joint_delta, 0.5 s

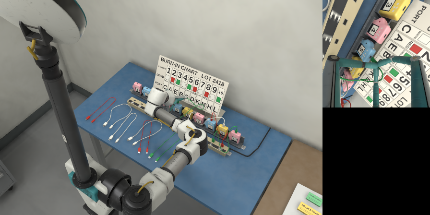R joints 86 7 -102 82 39 -72 86, 780 109 892, 68 -1 -73, 73 8 68, 0, tips 0 -2 164, 7 4 167, -7 3 167. Torso joints 316. Base. Camera -284 -604 2300, 51 41 -75, 59 -81 -4

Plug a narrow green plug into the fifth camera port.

R496500499501495500503501t500504498i490495494m510495494 B500500500
